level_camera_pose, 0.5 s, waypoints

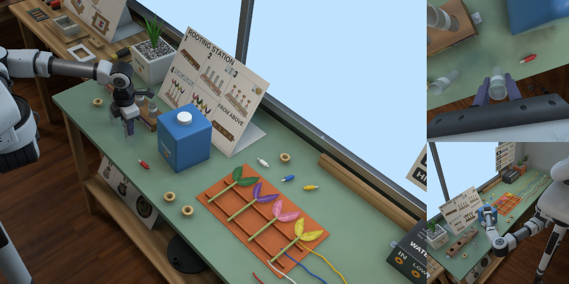R -223 1054 1050, 1 100 0, 55 0 -83, 31. Base. Camera 1156, 4 72 69, 100 -6 0
R444764513501600500555500417031 B500500500

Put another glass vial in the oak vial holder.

R436744547501600502580500441000
